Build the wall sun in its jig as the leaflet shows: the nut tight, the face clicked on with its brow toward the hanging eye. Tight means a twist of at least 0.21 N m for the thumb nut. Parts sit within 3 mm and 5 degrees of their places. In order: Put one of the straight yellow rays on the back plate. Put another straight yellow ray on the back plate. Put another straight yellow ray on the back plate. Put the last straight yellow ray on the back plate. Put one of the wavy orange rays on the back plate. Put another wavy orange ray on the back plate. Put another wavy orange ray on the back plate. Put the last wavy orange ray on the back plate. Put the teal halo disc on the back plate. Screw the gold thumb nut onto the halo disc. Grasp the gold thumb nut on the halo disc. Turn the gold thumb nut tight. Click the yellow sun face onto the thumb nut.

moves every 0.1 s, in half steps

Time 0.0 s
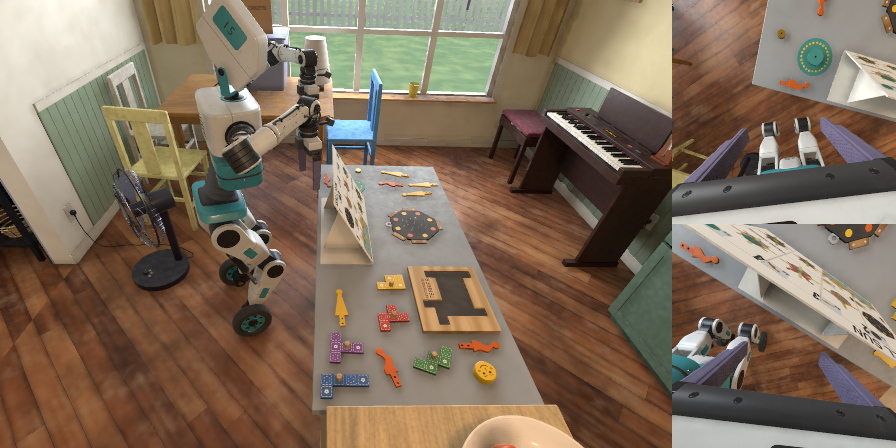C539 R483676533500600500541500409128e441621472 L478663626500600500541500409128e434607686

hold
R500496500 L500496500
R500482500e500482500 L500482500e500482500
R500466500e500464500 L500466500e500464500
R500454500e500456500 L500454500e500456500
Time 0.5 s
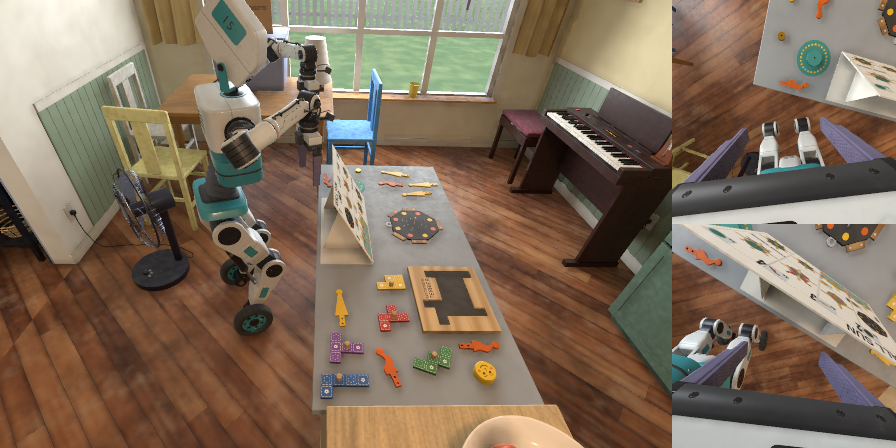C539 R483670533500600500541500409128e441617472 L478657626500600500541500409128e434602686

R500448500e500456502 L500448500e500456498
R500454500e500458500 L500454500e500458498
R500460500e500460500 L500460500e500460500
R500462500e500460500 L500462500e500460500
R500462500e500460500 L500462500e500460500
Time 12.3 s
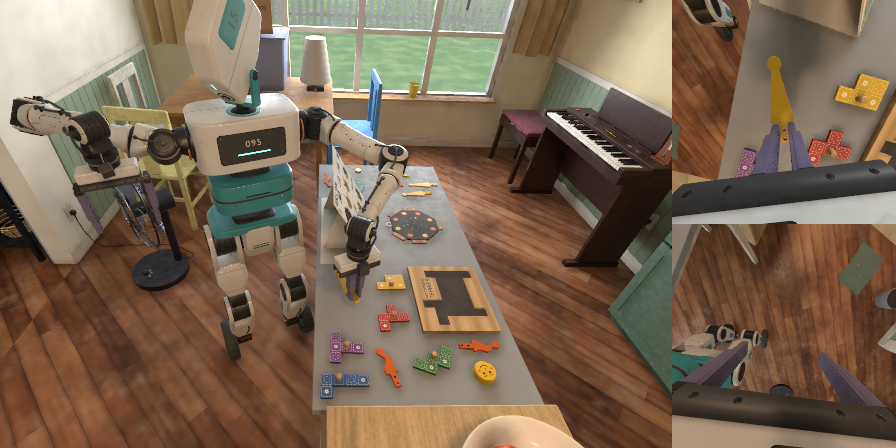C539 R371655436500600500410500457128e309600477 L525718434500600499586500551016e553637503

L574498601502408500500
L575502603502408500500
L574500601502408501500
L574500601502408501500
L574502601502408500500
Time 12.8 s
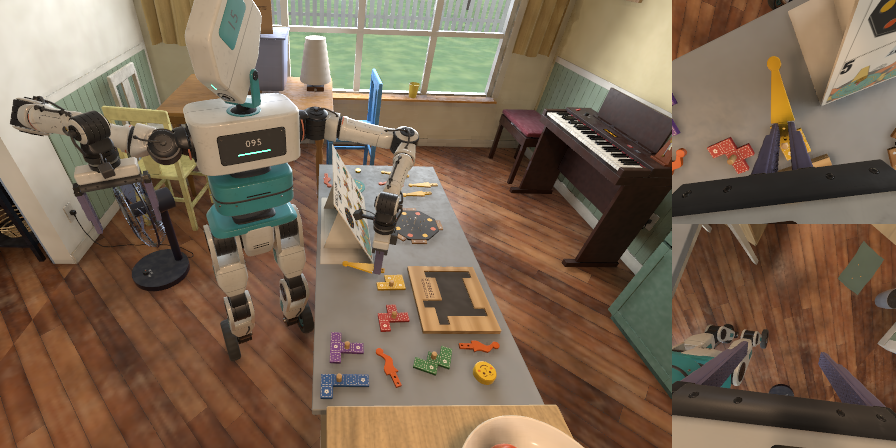C539 R371655436500600500410500457128e309600477 L546717462500600499514501599016e565635534

L574502601502408500500
L574500599502408501500
L574500599500408502500
L574500599500410500500
L574498599502410500500
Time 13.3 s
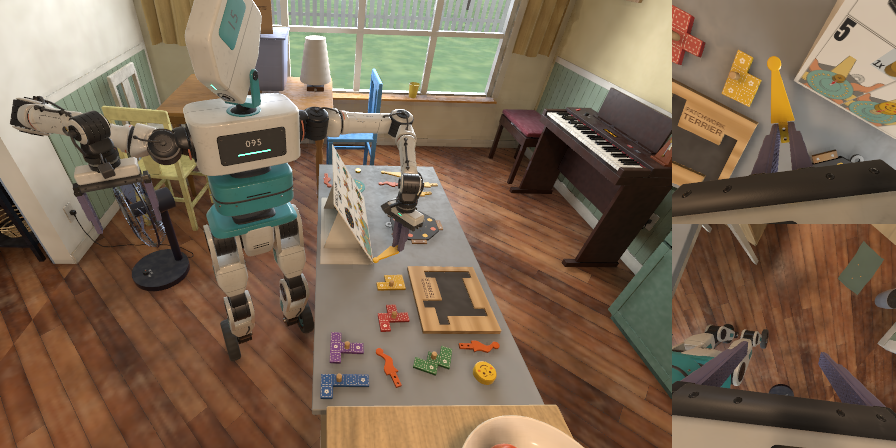C539 R371655436500600500410500457128e309600477 L567717490500600499432501573016e564631564

L574500599502408500500
L574500599500408500500
L574500599500410500500
Re500500500 L571502598502414500500e473490552
L565506589502420500500
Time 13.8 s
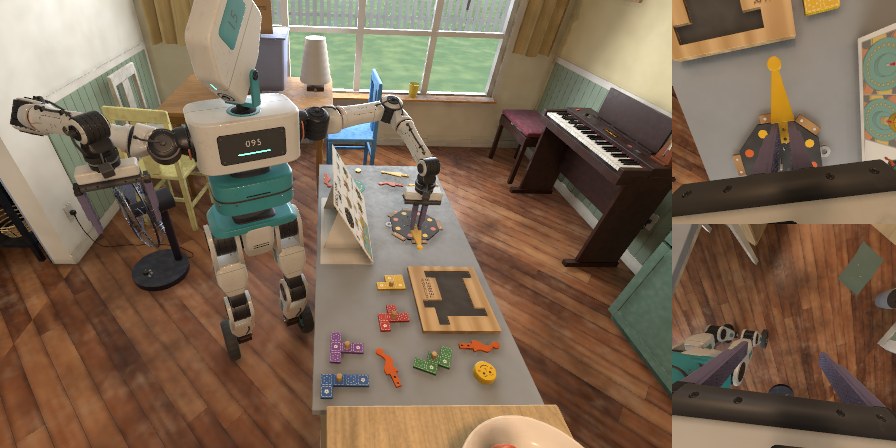C539 R371655436500600500410500457128e309600477 L587718518500600500400500494016e556626582

L551522566500438500500
L534540545500460500500
L518540522500480498500
L504530507
L500516500
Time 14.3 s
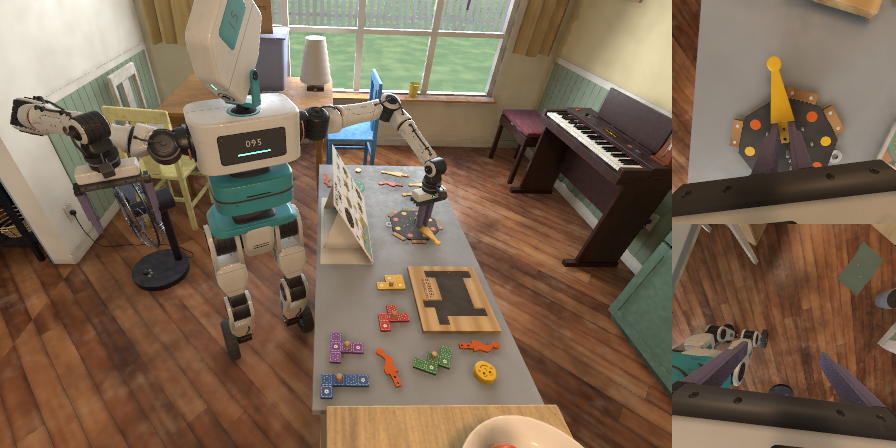C539 R371655436500600500410500457128e309600477 L595726529500600500408500460016e555626584

hold
L500500500500500500500
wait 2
L500502498
L500504498500498500500
L500508498
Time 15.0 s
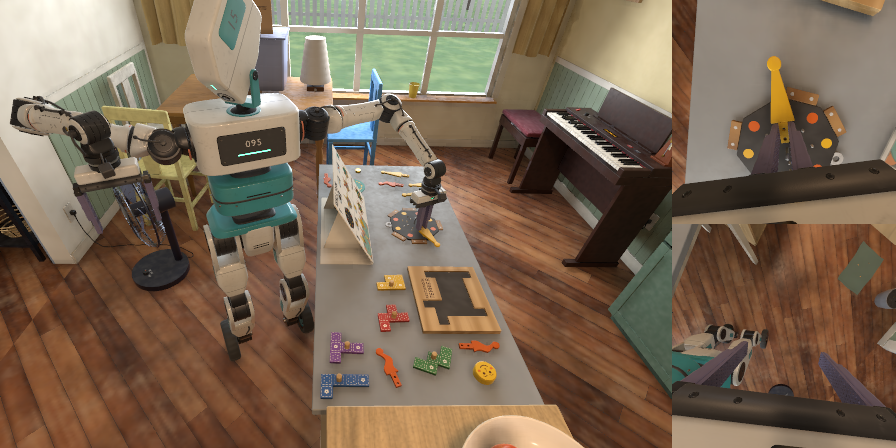C539 R371655436500600500410500457128e309600477 L595727529500600500409500460016e556626583

L500512500
L500512500
L500508500
L500504500
hold
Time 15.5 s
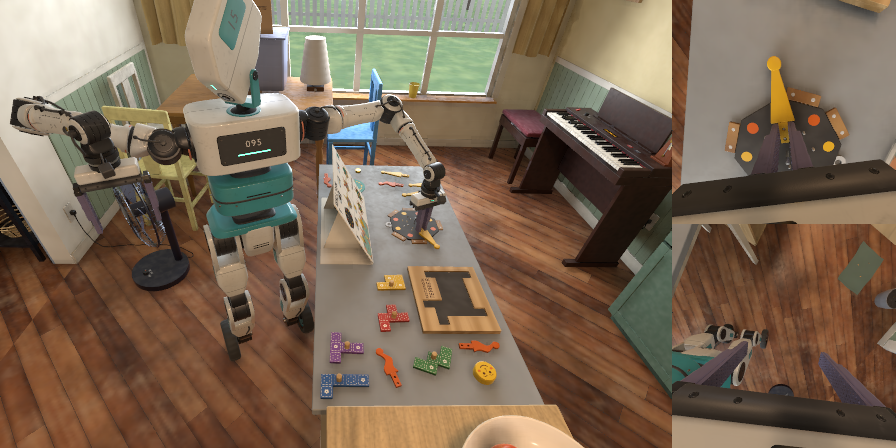C539 R371655436500600500410500457128e309600477 L595730529500600500409500459016e556627582

hold
L500500500500500500514
hold
hold
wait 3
L500498500
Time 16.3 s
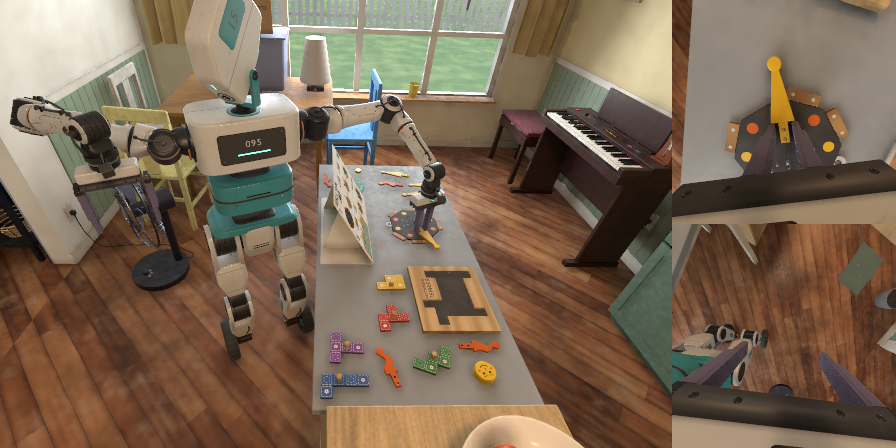C539 R371655436500600500410500457128e309600477 L595730529500600500409500459030e556627582

L500484502
L500466508500498500500
L499446531500492500500
L500438558500486500500
L499456589500480500500e450486566
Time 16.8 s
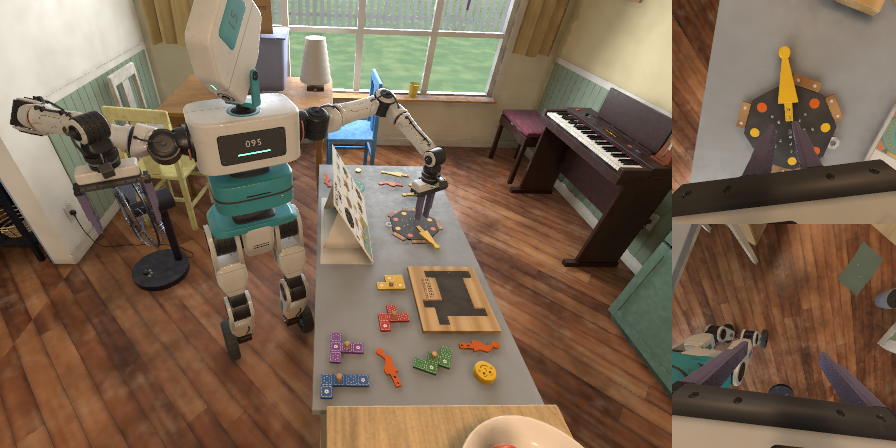C539 R371655436500600500410500457128e309600477 L595718538501600500412501452030e551624590

L501482613500474502500e447490562
L502496625500470502500
L500500628500470500500
L498500626500470500500
L500500628500470500500e453494536
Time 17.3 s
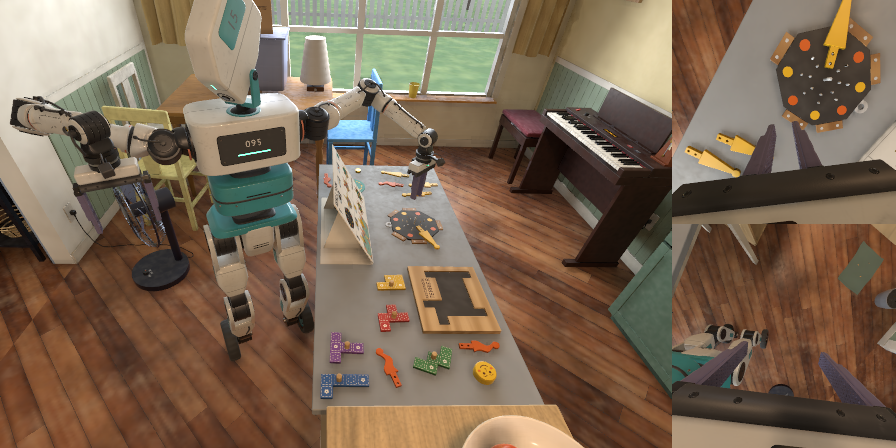C539 R371655436500600500410500457128e309600477 L595717573500600500429500429030e536620606

L500502628500470500500e458502531
L500502626500470500500e463506525
L500500628502470500500
L500498628502470500500
L502500625500470500500
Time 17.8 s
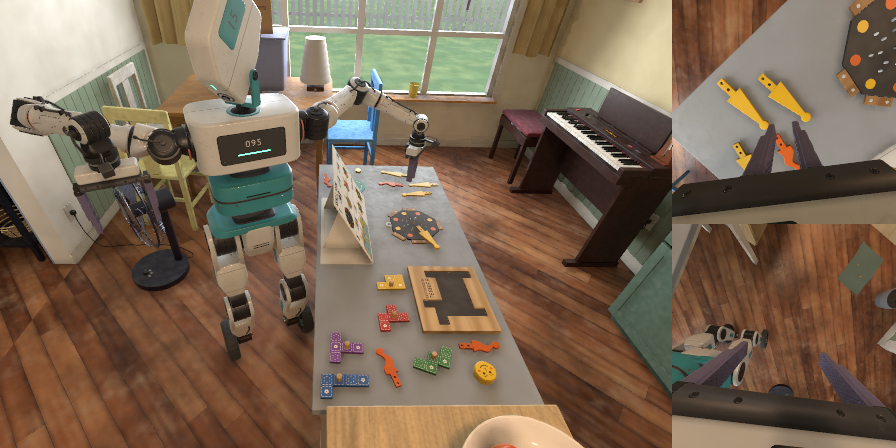C539 R371655436500600500410500457128e309600477 L596717609500600499453500412030e526621612

L502502625500470500500
L500508619502472501500
L500514609502474500500
L501520580502480500500
L502524549502488500500
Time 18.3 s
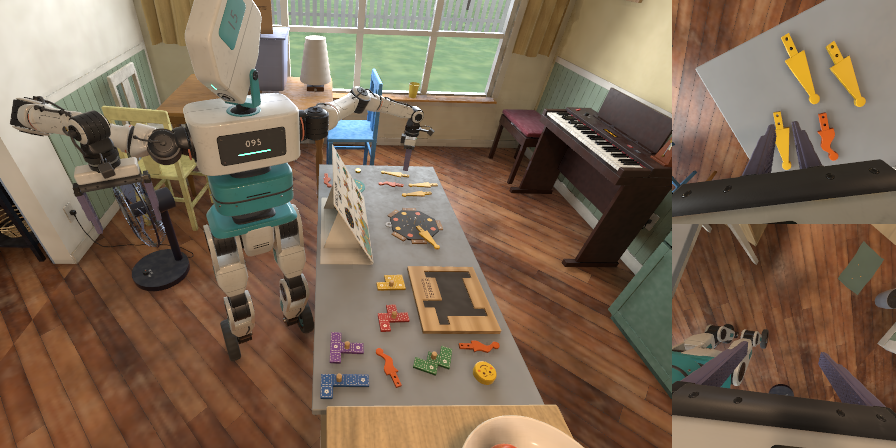C539 R371655437500600500410500457128e309600477 L596720636500600499474499403030e529629611

L503516520
L501504506
hold
L500500500502500500500
hold
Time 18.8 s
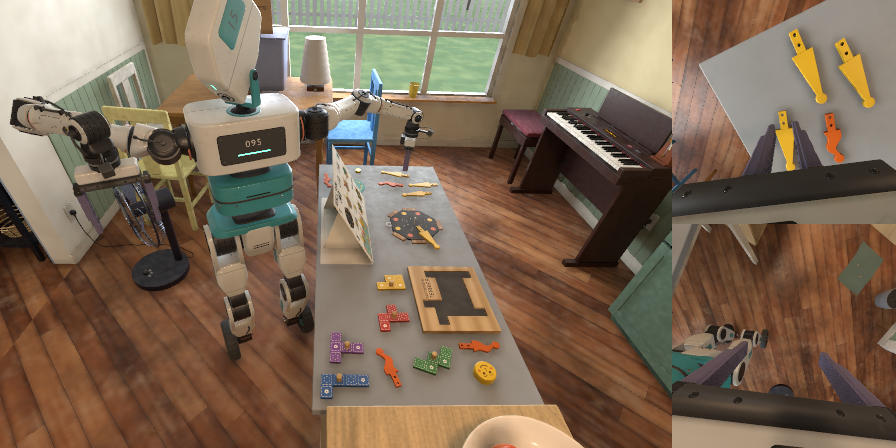C539 R371655436500600500410500457128e309600477 L596722638500600500475500403030e530631610

hold
L502508500
L504520501
L504534501
L502544500
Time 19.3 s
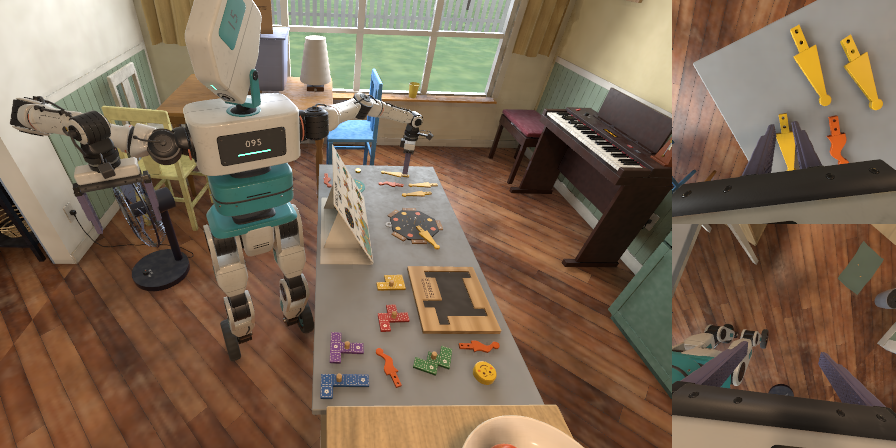C539 R371655436500600500410500457128e309600477 L596727638500600500476500403030e531635609

L500538498
L500524500
L500510502
L500504500
hold
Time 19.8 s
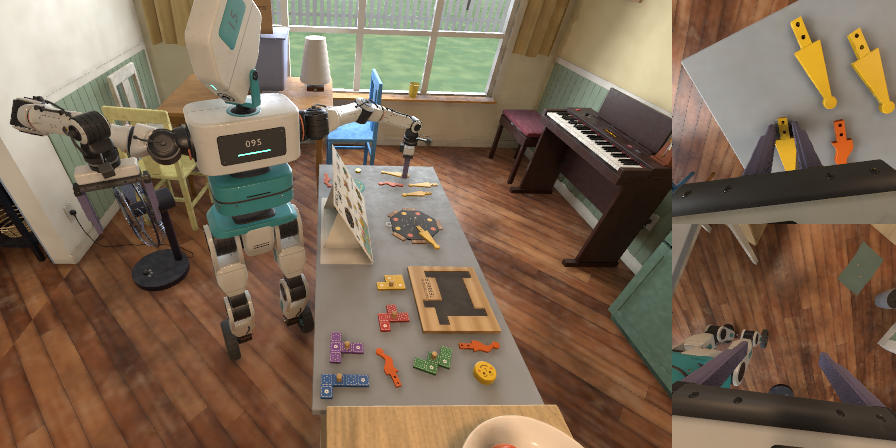C539 R371655436500600500410500457128e309600477 L596732638500600500475500403030e533639608

hold
hold
hold
L500498500500500500470
hold
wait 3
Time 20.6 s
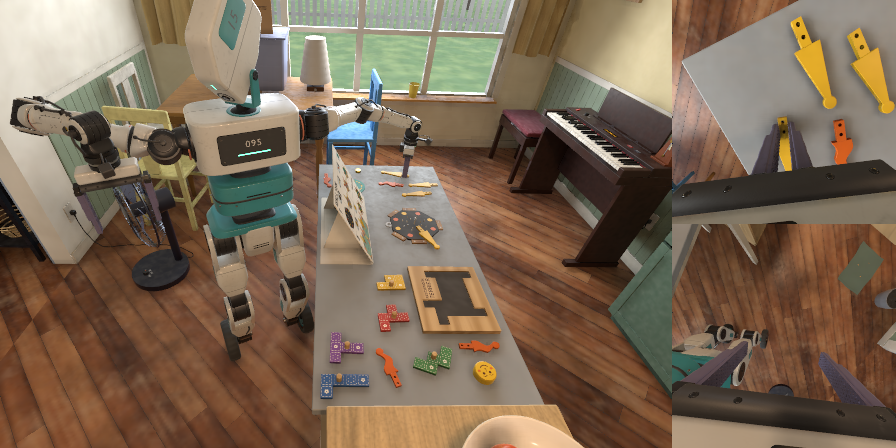C539 R371655436500600500410500457128e309600477 L596732638500600500475500403016e533639608

hold
L500492500
L500478498500502500500
L500456484500512500500
L501434461500530500500
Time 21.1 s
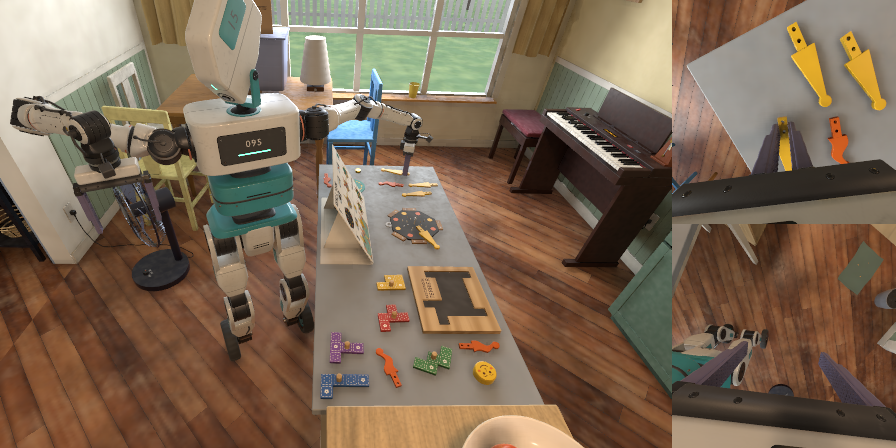C539 R371655437500600500410500457128e309600477 L596727637500600500472500404016e531634610

L504438431500552502500
L507462402499574502500
L508486383498588500500
L507496377498592500500
L507498375498594500500
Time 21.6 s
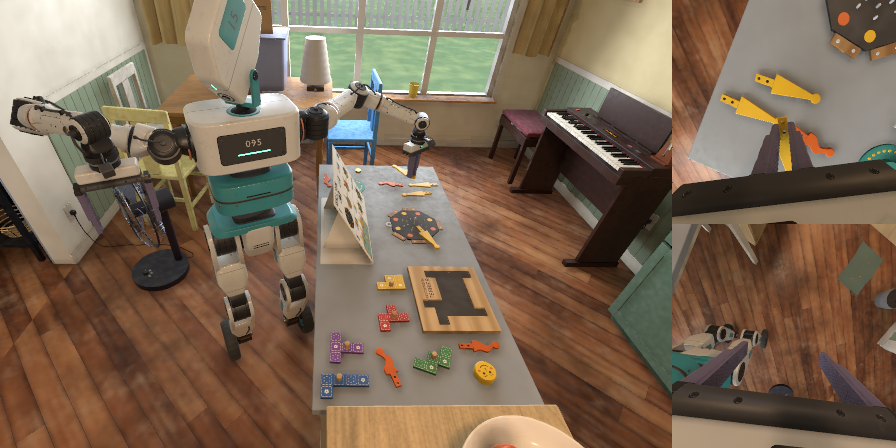C539 R371655436500600500410500457128e309600477 L598717610500600501416501446016e527624612

L507500375498594500500
L507500375500594500500
L509500376500594500500
L509500376499592502500
L507500377499592502500
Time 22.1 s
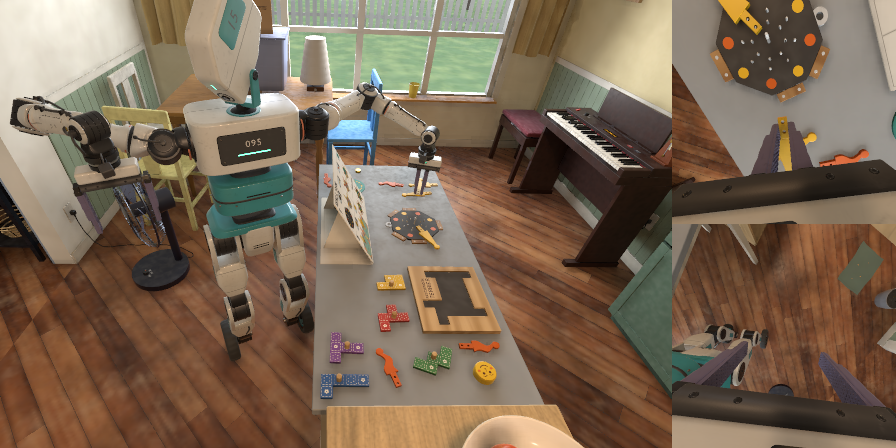C539 R371655436500600500410500457128e309600477 L600717575500600500406500535016e537624605

L508502379500592500500
L508502383500588498500
L505514402498574499500
L504532431498554500500
L503540460500530500500
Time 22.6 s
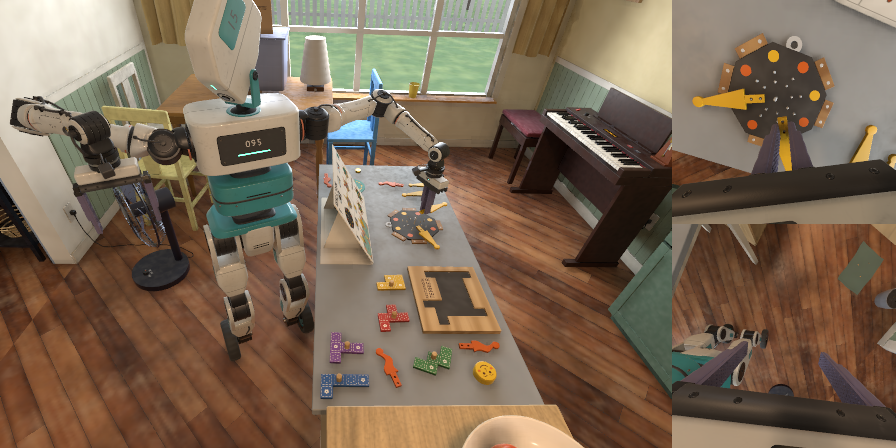C539 R371655436500600500410500457128e309600477 L601721546499600500455500589016e550626592

L502536483500512498500
L501522498
L500508502
hold
hold
